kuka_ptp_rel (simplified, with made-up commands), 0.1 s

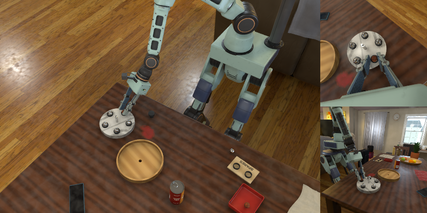R joints 54 52 22 114 18 -17 140, 529 -305 54, 52 -22 -83, -39 -92 0, 27. Torso joints 334. Camera 1171 373 1147, -52 -38 -76, -58 81 -1

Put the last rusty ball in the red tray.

PTP_REL {A1 0.01, A2 0.14, A3 0.01, A4 -0.04, A5 -0.03, A6 -0.08, A7 -0.02}
